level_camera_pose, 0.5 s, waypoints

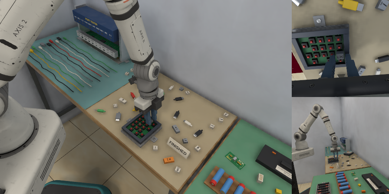R 46 613 512, 12 99 -11, 68 0 74, 22. Base. Camera 1479, 3 69 72, 100 -4 0
R511653378512599489568500574022 B500500500

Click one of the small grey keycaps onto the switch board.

R511651378507599492567501574022
